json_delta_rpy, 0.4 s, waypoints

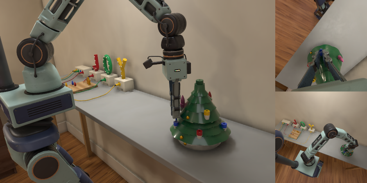R 319 -416 117, 0 0 -100, 57 82 0, 12. Base. Camera -198 -901 438, 57 76 -32, 78 -62 -8

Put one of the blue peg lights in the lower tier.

{"arm": {"position": {"x": 0.5, "y": 0.5, "z": -9.4}, "grip": 0.06}, "base": {"forward": -0.1, "left": 0.0, "turn_left": 0.0}}
